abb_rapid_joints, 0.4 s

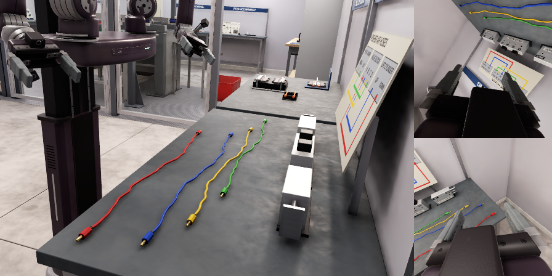R joints 94 -3 68 110 -74 -65 6, 235 -478 299, 85 -35 -40, -38 -92 0, 94. L joints 39 -2 71 116 -85 -73 -160, 334 132 304, 64 -71 -29, 59 70 -40, 94. Torso joints 886. Base. Camera 806 -1071 449, -31 89 -34, 93 35 6
T_ROB_R: MoveAbsJ [94.2,-3.1,67.7,110.0,-74.1,-65.1,5.7], vmax, fine, tool0;
T_ROB_R: g_MoveTo 94.0;
T_ROB_L: MoveAbsJ [38.5,-2.3,71.1,115.8,-85.2,-73.3,-160.1], vmax, fine, tool0;
T_ROB_L: g_MoveTo 94.0;
Set_torso [885.9];
Set_base [0.0,0.0,0.0];

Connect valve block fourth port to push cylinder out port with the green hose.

T_ROB_R: MoveAbsJ [94.6,-3.4,67.7,110.5,-74.4,-65.3,5.5], vmax, fine, tool0;
T_ROB_L: MoveAbsJ [39.2,-2.1,71.1,115.7,-85.9,-73.3,-160.1], vmax, fine, tool0;
Set_base [55.5,-56.1,3.0];
